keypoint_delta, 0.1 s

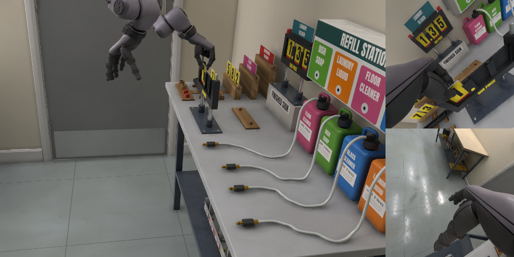R -194 428 1201, 16 97 -18, -84 23 49, 96, tips 15 -12 123, 26 105 124, 5 106 125, -16 106 122, -40 102 103. L 81 485 1543, 9 100 2, -99 9 -7, 2, tips 15 -37 124, 21 -55 125, 5 -53 126, -12 -42 56, -28 -39 51. Base. Camera 1453, 3 45 89, 100 -6 0

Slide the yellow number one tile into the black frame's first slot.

R500500500 L500500500496499500505499501t500501500i500498500m500498500r500500500l500500500 B500500500
